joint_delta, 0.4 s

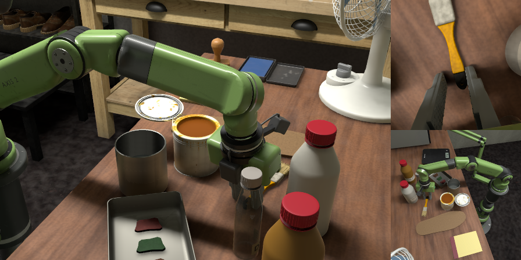R joints 51 56 42 -16 94 -106, 401 -412 4, 19 9 -98, 43 -90 0, 28. Camera 54 -913 533, 37 76 -54, 90 -44 0

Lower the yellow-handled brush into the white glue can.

R499501505504492503496
